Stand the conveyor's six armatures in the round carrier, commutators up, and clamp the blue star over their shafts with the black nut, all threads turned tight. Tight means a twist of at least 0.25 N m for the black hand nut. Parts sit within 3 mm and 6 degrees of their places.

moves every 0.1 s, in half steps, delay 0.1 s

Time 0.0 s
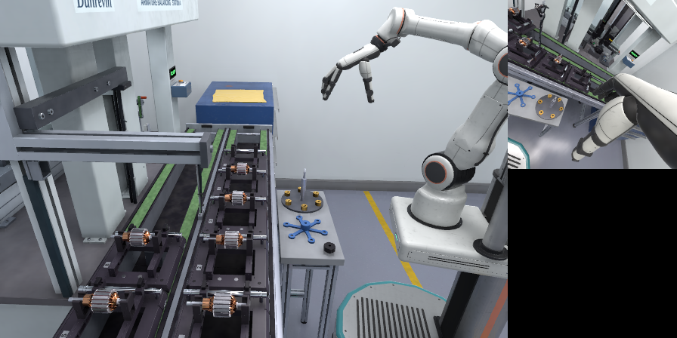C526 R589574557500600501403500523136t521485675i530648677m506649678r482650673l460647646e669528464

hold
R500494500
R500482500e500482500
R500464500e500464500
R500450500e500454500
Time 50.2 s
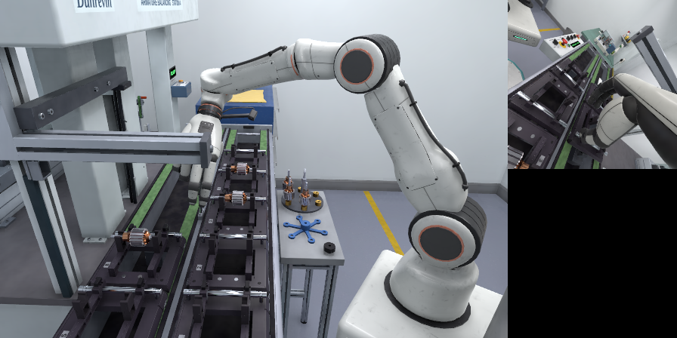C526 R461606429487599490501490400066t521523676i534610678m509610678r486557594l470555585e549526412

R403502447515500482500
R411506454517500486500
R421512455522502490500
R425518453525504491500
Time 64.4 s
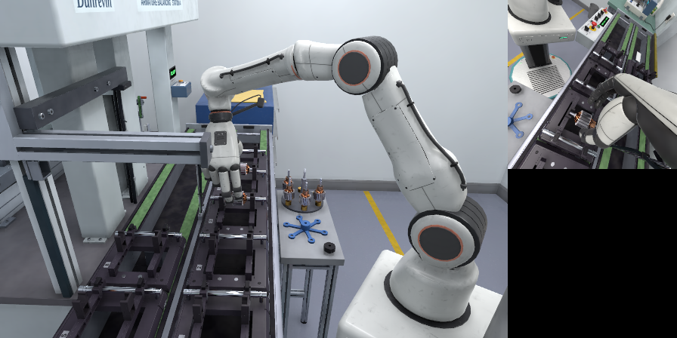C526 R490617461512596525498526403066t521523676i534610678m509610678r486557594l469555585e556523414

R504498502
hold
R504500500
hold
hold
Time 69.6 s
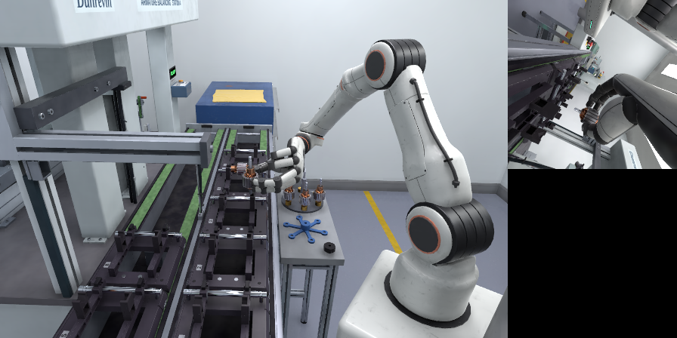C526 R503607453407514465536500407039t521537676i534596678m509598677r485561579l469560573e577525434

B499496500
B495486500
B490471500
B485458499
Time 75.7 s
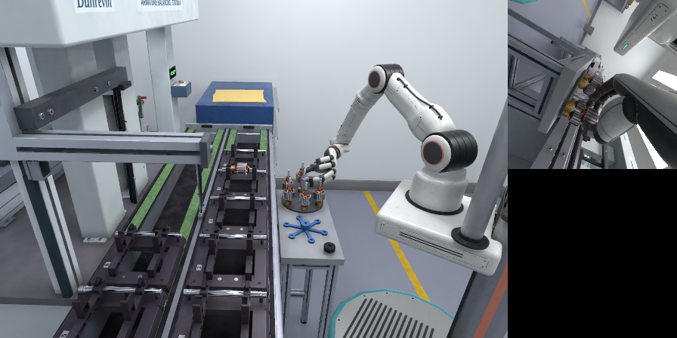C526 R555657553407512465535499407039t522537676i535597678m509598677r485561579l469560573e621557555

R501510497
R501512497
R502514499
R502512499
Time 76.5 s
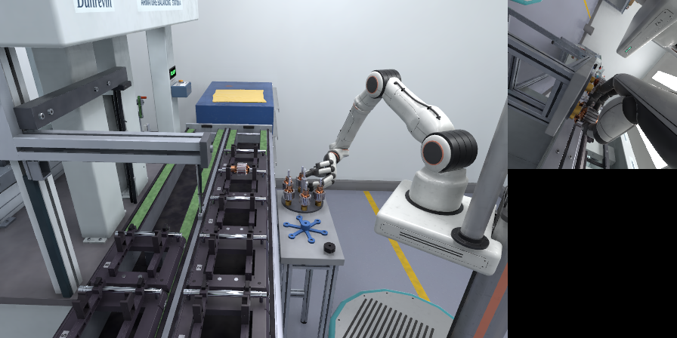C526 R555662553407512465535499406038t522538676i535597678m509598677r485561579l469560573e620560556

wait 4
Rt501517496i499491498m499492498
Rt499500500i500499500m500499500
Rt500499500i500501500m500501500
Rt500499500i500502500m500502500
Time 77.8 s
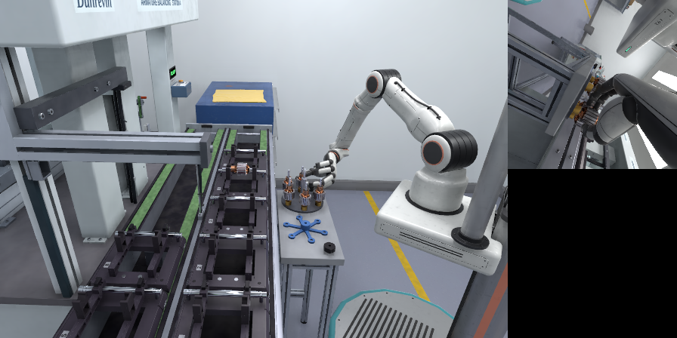C526 R555662553407512465535499406051t522531676i534603678m509604678r485560582l469558574e620560556

Rr500499506l501499504
R507494500r500500505l501500502
R517488506r500500503l500500502
R531476510499500498500r500500503
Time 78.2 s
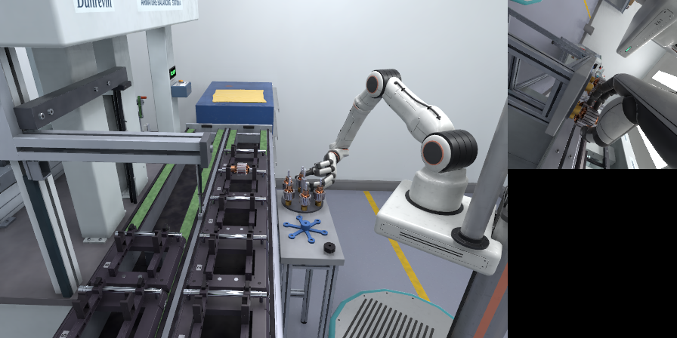C526 R557661554407512465535499406055t521528676i534605678m509604678r486558590l469557580e621560556

R539462512500500496500r500500503
R535442505502498487500r500499502l501500502
R523420491502496476500r500499502l501500502
R505408476502496467500
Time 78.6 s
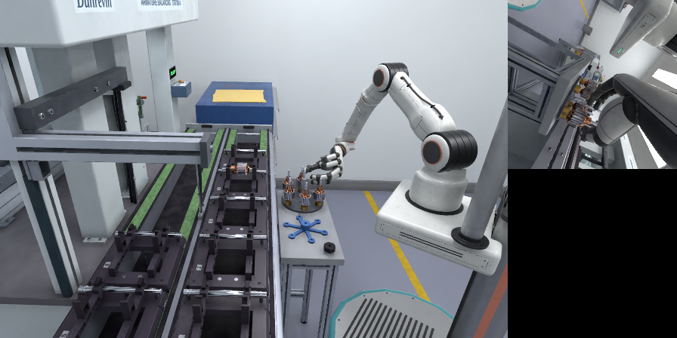C526 R564649555409522464535496407055t521528676i534605678m509604678r486557593l469556583e626547551

R490406462504498459500l501499502
R478408450505500456500
R465412444506502455500
R450414441510504453500
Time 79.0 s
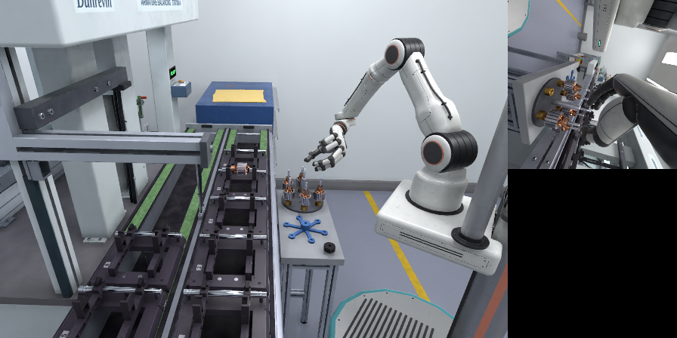C526 R560632546421552467531488406055t521528676i534605678m509604678r486557594l470555585e626525531

R425424437512506454500
R406434437515508454500
R392444437518510455500
R386452439518512455500t500497500i500503499m499504500
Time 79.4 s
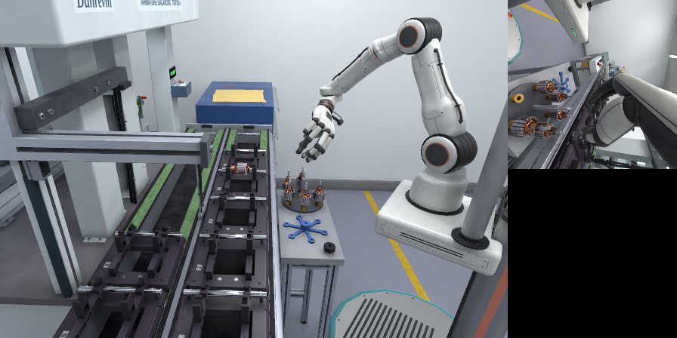C526 R545621536441577478522490403055t521528676i534605678m509604678r486557594l470555585e623514510

R383460438519514457500t500495500i500505499m499506500
R382464436521514460500
R382468436522514462500
R391474443521514465500
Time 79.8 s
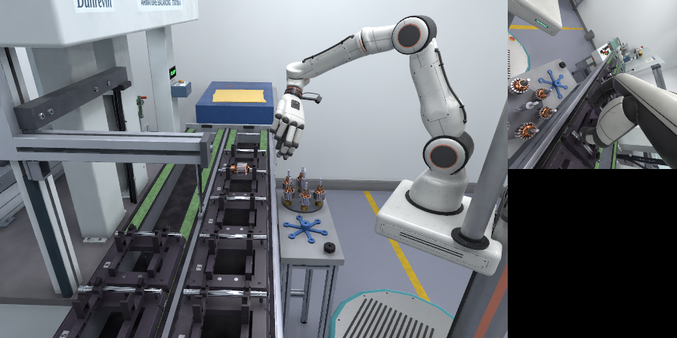C526 R519613523473596499510501400065t521524676i534610677m508610678r486557594l470555585e610517503

R397480446520514467500
R406484450521514472500
R420492454522514478500
R436502461521512484500
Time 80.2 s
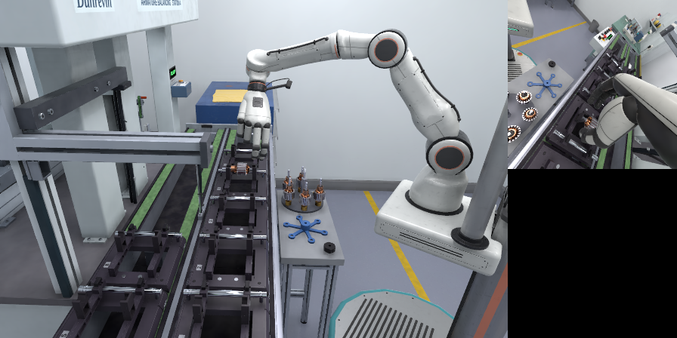C526 R500610514498599516501516401066t521523676i534610677m508610678r486557594l470555585e592528500

R452516472519508489500
R466530485515506494500
R482530497508504498500
R495522503
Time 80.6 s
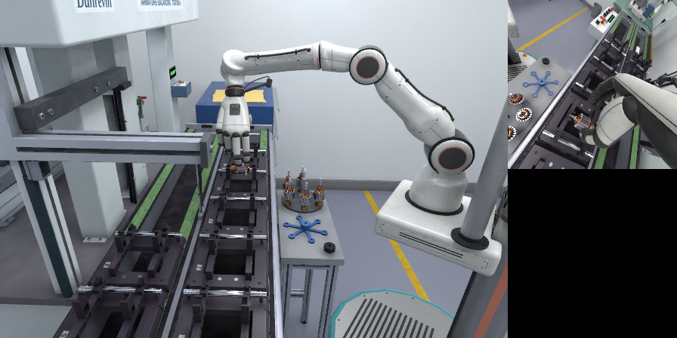C526 R492615510507596526498526403066t521523676i534610677m508610678r486557594l470555585e583537498

R502512503
hold
hold
hold
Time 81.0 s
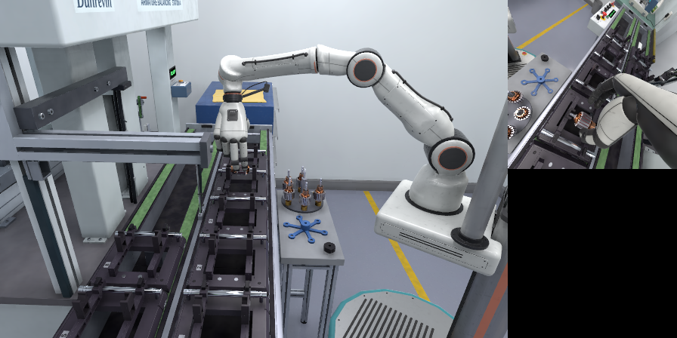C526 R492617511506596526498526404066t521523676i534610677m508610678r486557594l470555585e583537498

hold
hold
R504498502
hold
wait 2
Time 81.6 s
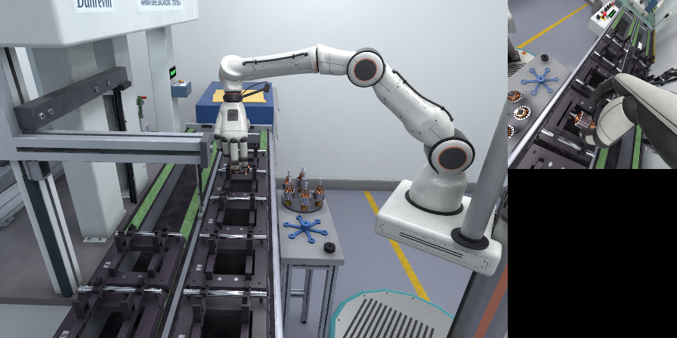C526 R492617511506596526498526404066t521523676i534610677m508610678r486557594l470555585e583537498

R503508505
R503520510
R503530512
R503532512t500504500i500498500m500497500
R503530510t500509500i500493500m500492500
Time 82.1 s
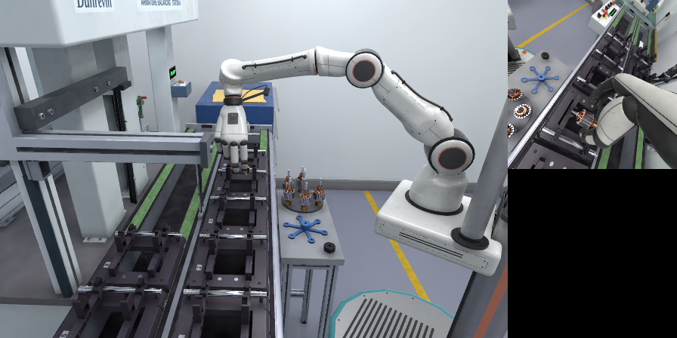C526 R492622513506596526498526403066t521523676i534610677m508610678r486557594l470555585e582538499

R504522507t500512500i500489500m500488500
R504510502t500511500i500489500m500488500
Rt500509501i500489501m500488500
Rt500498500i500501500m500499499
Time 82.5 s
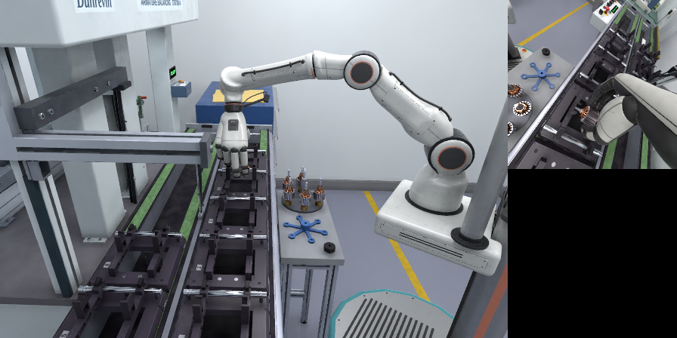C526 R492627514506596526498526403042t521536677i534599678m509599679r486557594l470555585e582539499

Rt501511497i499496499m500494497r500500497l500501498
R503496505t502525492i498490496m500488494r500500496l501500496
R503488505t503531490i498485496m500483494r500500496l501501496
R503478505t503528491i498485496r500500496l501501496
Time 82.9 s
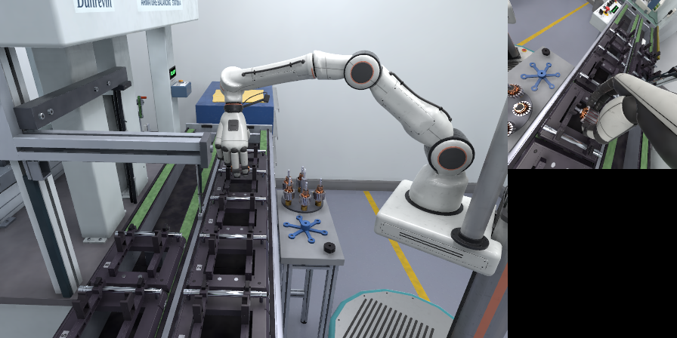C526 R492626514506596526498526403039t522539676i534599678m509599678r486557591l470556582e582539500

R505462504499500503500t503531491i498482496m499480494r500500496l501501496
R509448504497500502500r500501496
R525438516491498505500t502531490i498483496r500501496l500501497
R544440532489496509500r500501496l500501497
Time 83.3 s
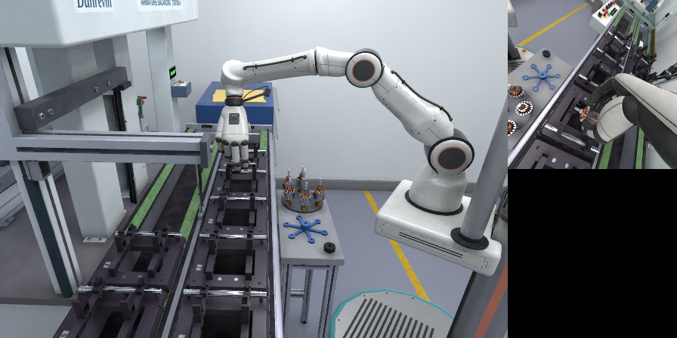C526 R494617516504597523498523403038t522538676i534597678m509597678r486557586l470557577e585535500

R571452547487494514500
R592466555486490520500r500501496l500501497
R608482560489488525500
R617496559493486527500
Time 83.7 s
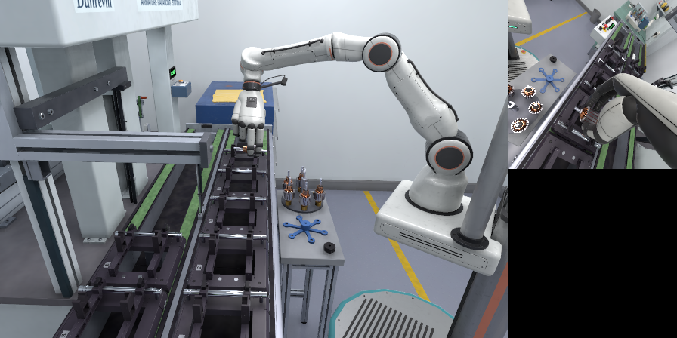C526 R508610525490598515501515401038t522538676i533597678m509597678r486558582l469558574e603521502

R622512555497484527500r499502498l500501499
R620522551500484528500
R612530551500482528500
R606536552501480530500
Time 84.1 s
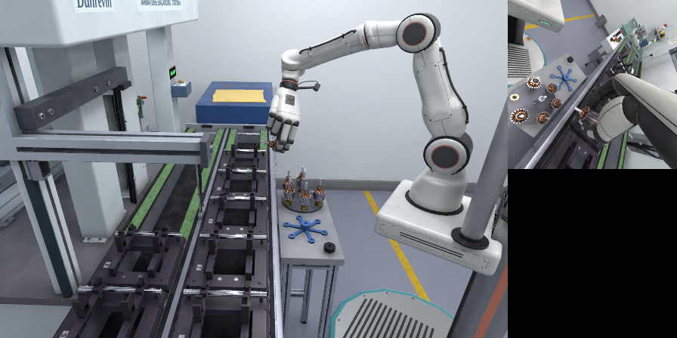C526 R535614537463592510511515402038t522538676i533597678m509597678r486560580l469560572e624511500

R595540553501480530500
R591544554500478532500
R582546554497476534500
R578550554493476536500
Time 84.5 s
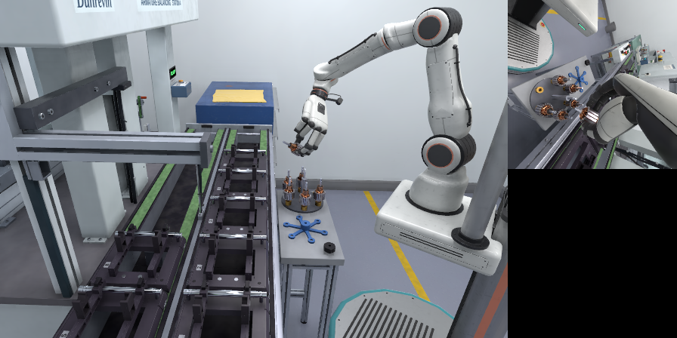C526 R551622546442581502521518404038t522538676i533597678m509597678r486560580l469560572e631510505

R566552547488476535500
R559556538480476533500
R549556529474476531500
R543556519474478531500
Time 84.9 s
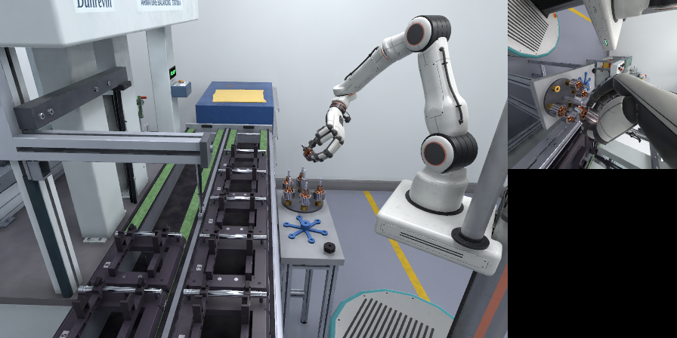C526 R565633555422558478535512407038t522538676i533597678m509597678r486560580l469560572e630520526

R540554505472480532500
R537550492471482533500
R532544484473486534500
R526540478475490533500
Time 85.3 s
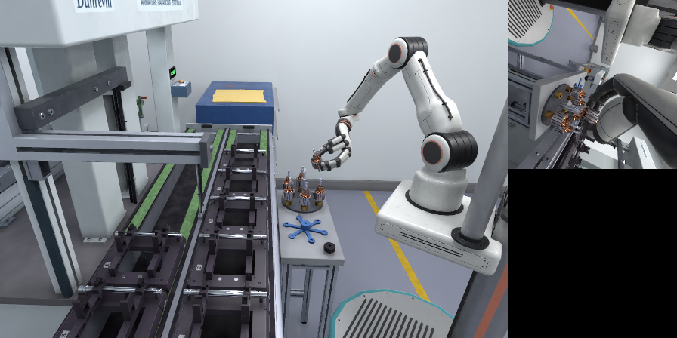C526 R572642553415530457546503411038t522537676i534597678m509597678r486560580l469560572e629538546

R514542471479492528500
R501544469484494525500t500532490r500502499
R487540470491496517500
R481534474497500506500
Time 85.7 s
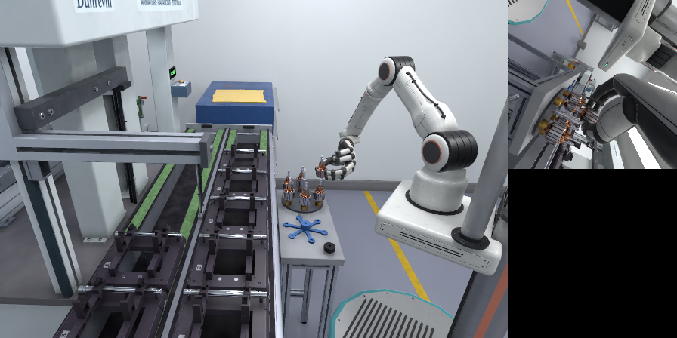C526 R574650548413508451549500413038t522537676i534597678m509597678r486561579l469560572e626553555

R481524483500500500500
R487516489
R493506495
hold
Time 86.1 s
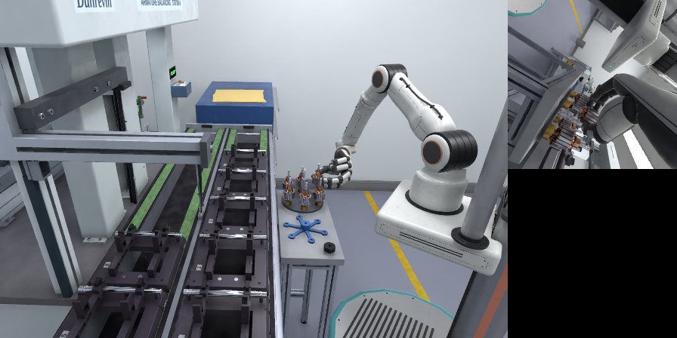C526 R570655545413506450550500413038t522537676i534597678m509597678r486561579l469560572e624556556

R502498499
hold
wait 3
R501498497
R500498496
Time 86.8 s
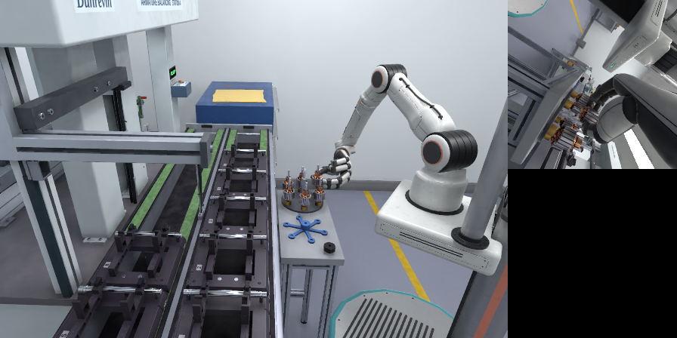C526 R570655545413507451550500413038t522537676i534597678m509597678r486561579l469560572e624556556

hold
hold
hold
R502498499498500504500
R504502500497500506500
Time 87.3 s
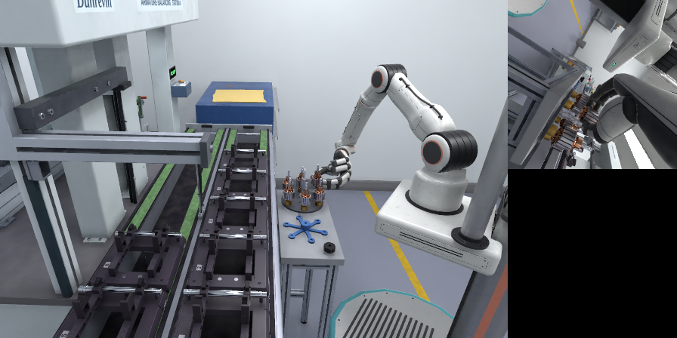C526 R569655545413507450550500413038t522537676i534597678m509597678r486561579l469560572e624556556

R504508500t499532490i499485496m499482493
R502508499499500503500
R501508497499500503500
R501510497
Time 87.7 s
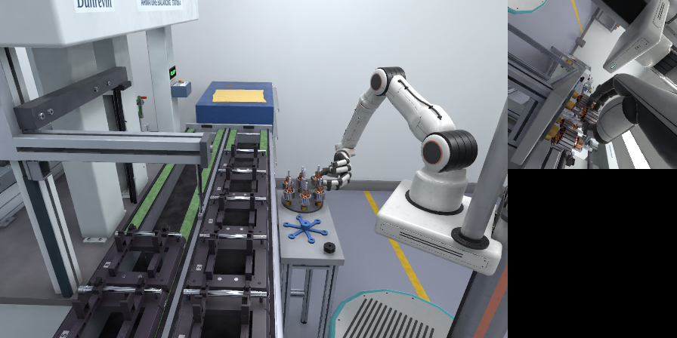C526 R570657545413503450550500413038t521537676i534597678m508597678r486561579l469560572e624559557

R502512499
R502512499
R501514497
R501512497
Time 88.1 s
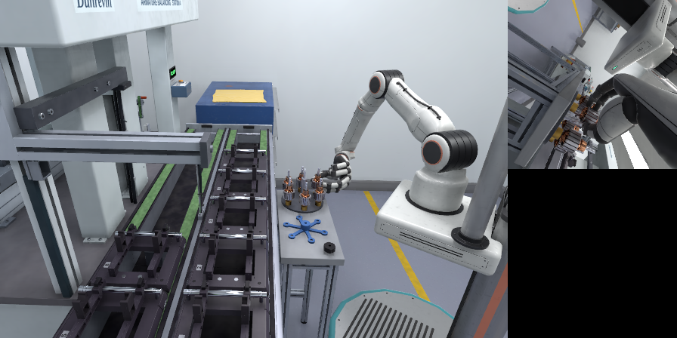C526 R570660545413503450550501413038t521537676i534597678m508597678r486561579l469560572e623562558

R502506499
hold
hold
hold
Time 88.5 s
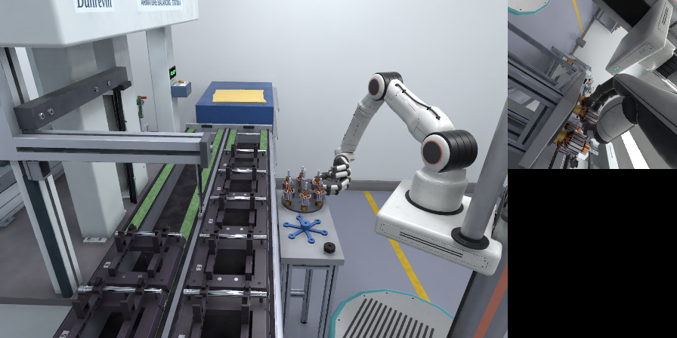C526 R570661545413503450550501413038t521537676i534597678m508597678r486561579l469560572e623563559

R499498498t500516496i499493498m500491497
Rt500501500i500499500m500499500
Rt500499500i500501500m500501500
R502498499t499499500i500502500m500502500
Rt499499500i500502500m500502500
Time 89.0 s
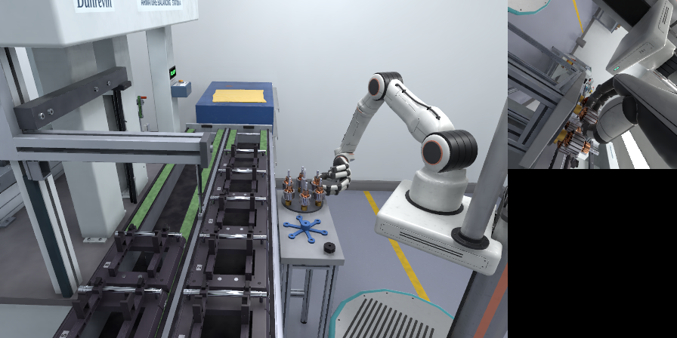C526 R570662545413503450550501413043t522535676i534599678m509599679r486561579l469560572e623563559

Rt499498500i500502500m500503500
Rt500492500i500506500m500506500r500498505l501497503
Rt500493500m500505499l500498504
Rt500496500i499503500r500497510l501497508
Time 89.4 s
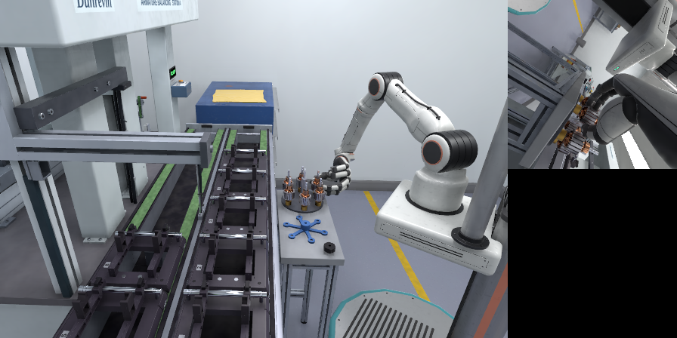C526 R570661545413503450550501413051t521531676i534603678m509603679r486560582l469558574e623563559

Rt500499500r500499506l500499505
R507494500r500500505
R516488507r500500503l501500502
R527478515502500499500r500500503l501500502
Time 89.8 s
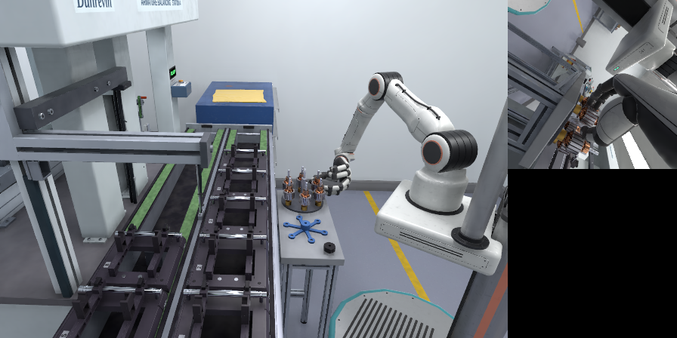C526 R571661545413503450550501413056t521528676i533604678m509605678r486559589l469556580e624562559

R534468519502498496500r500500503l501500502
R532458519507494489500r500499502l500500503
R516452512514490480500r500499502
R498446501520488475500
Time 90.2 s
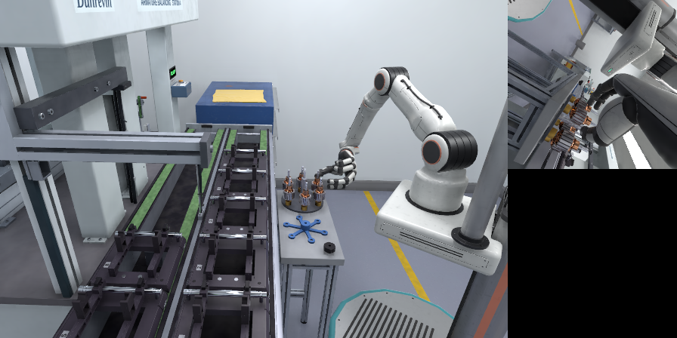C526 R577654549415510449552501414056t521528676i533604678m509605678r486558593l469556583e628553555

R484444493526488469500l501499501
R476442479529492467500
R475442468531498470500
R478444457533506474500i500501500
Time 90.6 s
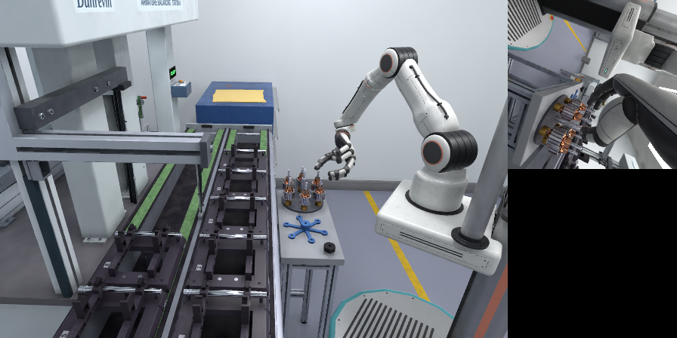C526 R573643546425543450557506418056t521528676i533604678m509605678r486557594l470555585e625532539

R488452443529514479500
R496460433524518486500
R498468420520522486500
R498478400513526486500
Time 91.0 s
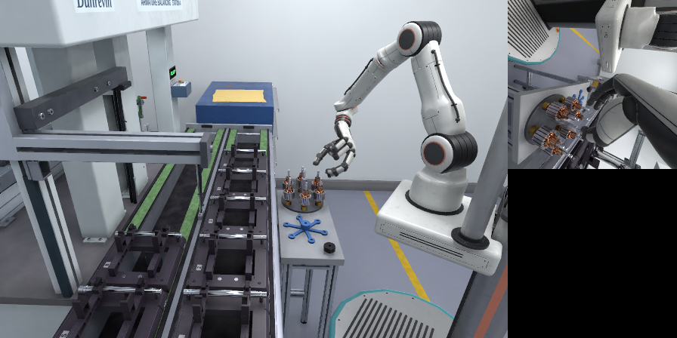C526 R571636536427560468549515414056t521528676i533605678m509605678r486557594l470555585e631513513

R489486389502526483500
R472486391486522476500
R454486404473516469500
R446490427472508463500
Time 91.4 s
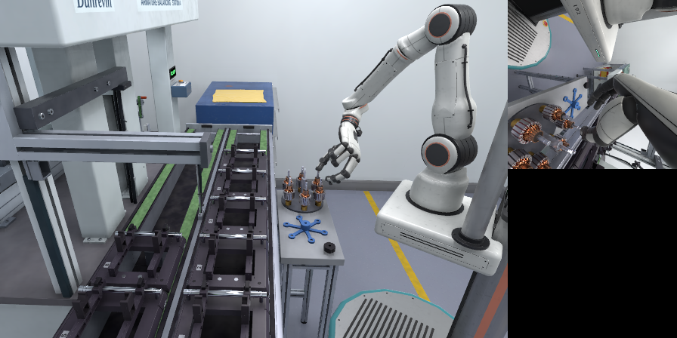C526 R567634514433572481534507406056t521528676i533605678m509605678r486557594l470555585e635507496

R446494446476502458500
R451502459483500454500
R457512465492500454500
R462520466505500456500
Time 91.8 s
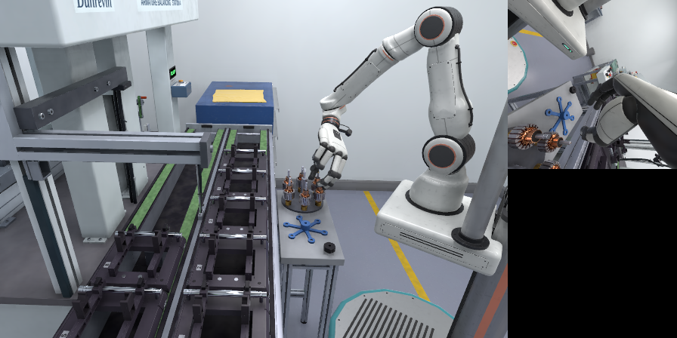C526 R557634502460587473529485406056t521528676i533605678m509605678r486557594l470555585e624511500

R466528464513502458500
R473538460518504464500
R477546460524506470500
R482550464525506479500
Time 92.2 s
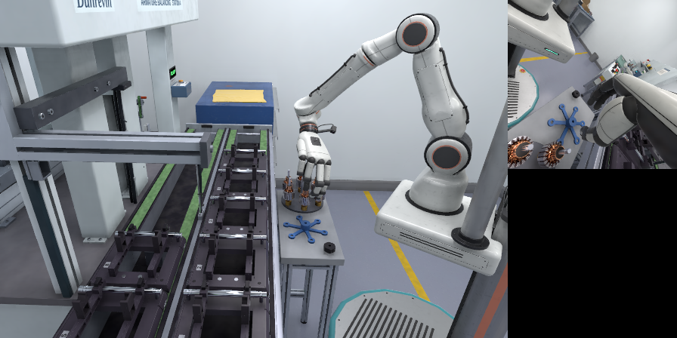C526 R551644494492599487522489403056t521528676i533605678m509605678r486557594l470555585e612515498

R486554469522506485500
R492552479515504494500
R498544489509502499500
R501530497504502500500
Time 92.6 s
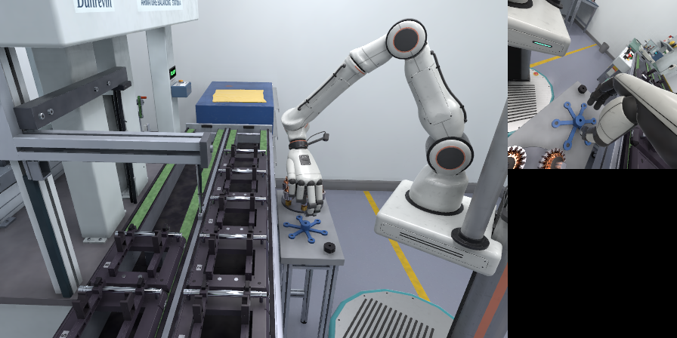C526 R549654490500600499519499402056t521528676i533605678m509605678r486557594l470555585e605518496

R502518499
R502508499
hold
hold
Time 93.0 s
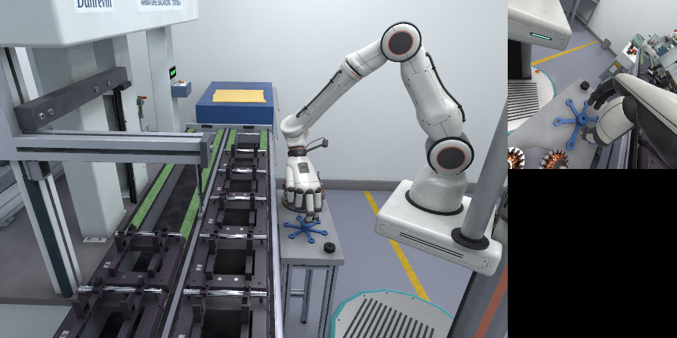C526 R549658490500600500518500402056t521528676i533605678m509605678r486557594l470555585e604519496

hold
hold
hold
R502498503
hold
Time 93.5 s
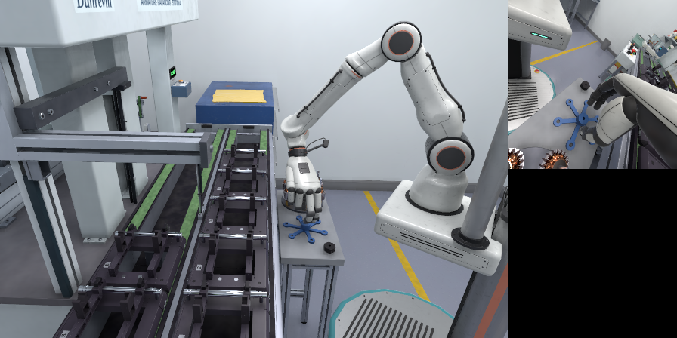C526 R549658490500600500518500402056t521528676i533605678m509605678r486557594l470555585e604519496

hold
hold
R503512498501498502500
R503524498
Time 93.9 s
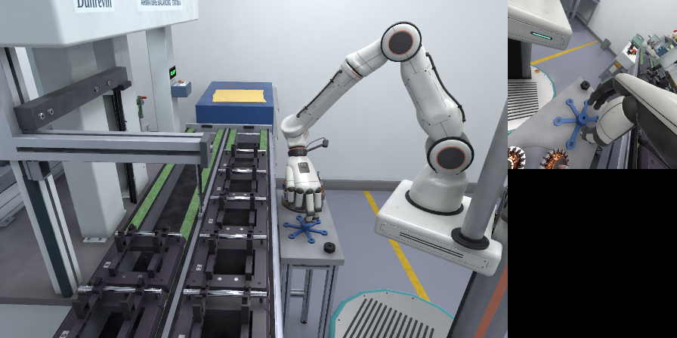C526 R549659490500600500519500402056t521528676i533605678m509605678r486557594l470555585e604519496

R503536498500498500500
R502538499t500503500i500498500m500498500
R504534500t500508500i500492500m500492500
R503526501t500512500i500489500m500489500
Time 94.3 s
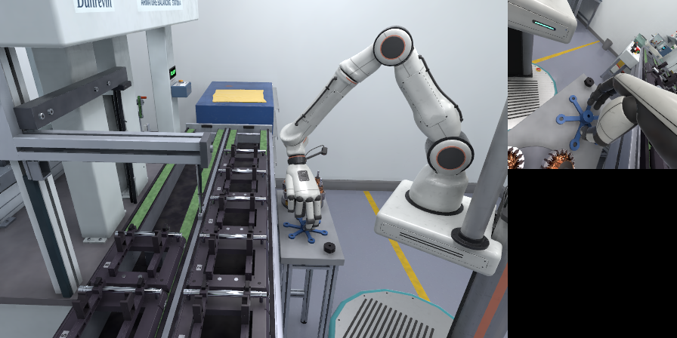C526 R550668490500600500520500402046t521533676i534601678m509600678r486557594l470555585e599522498

R503512501t500511500i500489500m500489500
R502502499t500510500i500488500m500488500
Rt500505500i500494500m500494500
Rt501505498i500498499m500498499r500500499l500500499
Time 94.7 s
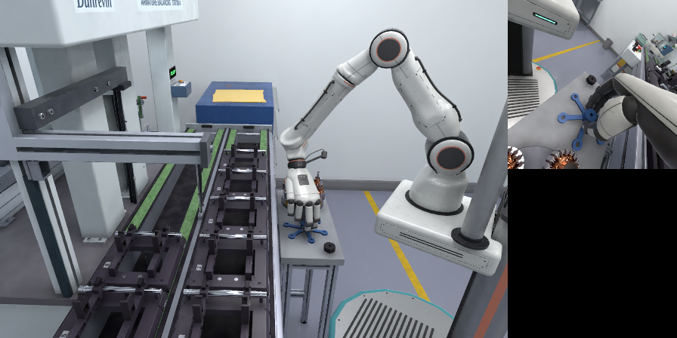C526 R549669490500600500520500402028t521541677i534590678m509590678r486557594l470555585e598523498

R503496501t502519494i499494497m500494496r500500496l500501497
R501488502498498501500t503531488i498488495m499487493l501501496
R501476502t503530489i498486495m499486493r500500496l501501496
R503462501502500499500t503531489i497483495m499483494r500500496l501501496
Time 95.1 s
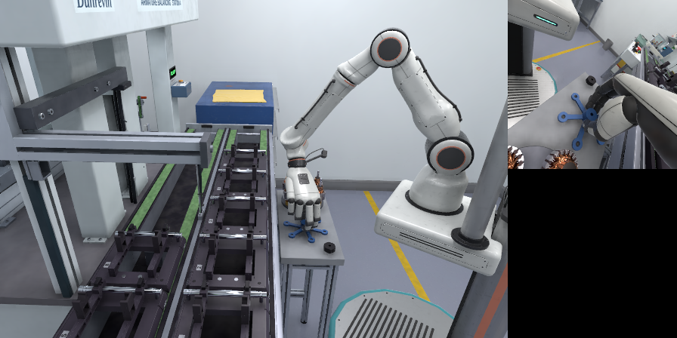C526 R549667490499600500520500402024t522545675i534590677m508591677r486557590l470556581e599522498

R505452501508500498500t502527491i498485496m500485495r500500496
R507446500518502494500t502528490i498484495m500485494r500501496l500501497
R509444499527504494500t502530489i498484495m500484493r500501496l500501497
R505444501535504493500r500501496l500501497
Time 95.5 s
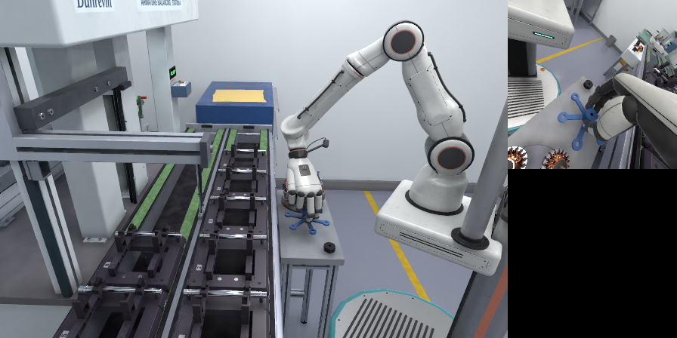C526 R551656491503599512519511402024t522545675i534589677m509590677r486558585l470558577e607516492

R502442508539506496500r499501496l500501497
R494428522538510499500
R490416543531512501500r499501497l500501498
R495416572515512503500
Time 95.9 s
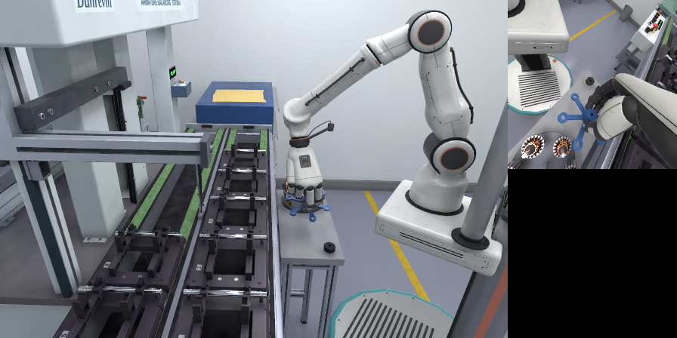C526 R549639499506592539512538408024t522545675i534589677m509590677r486559580l469559573e618510485

R505428596499510503500r500502498
R511442611489516502500
R513454610485520502500
R513464599476516502500
